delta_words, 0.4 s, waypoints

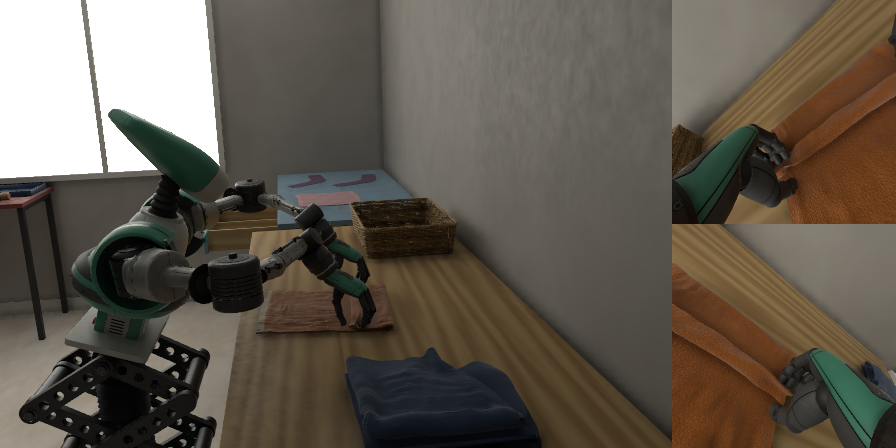R 15 587 1415, -1 100 -1, 100 1 -3, 30, tips 15 24 125, 21 69 125, 4 69 125, -13 70 122, -28 72 109. L 12 588 1657, -1 100 1, -100 -1 3, 28, tips 15 -27 125, 21 -69 125, 4 -70 125, -12 -67 122, -28 -69 109. Base. Camera 1393, -1 24 97, 100 4 0

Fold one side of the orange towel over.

R left 18 down 1 away 1 tipaway 0 open 15t500490500i500509500m500509500r500509500l500509500 L left 18 down 1 tipaway 0 open 24t500512500i500485500m500485500r500488500l500488500 B500500500
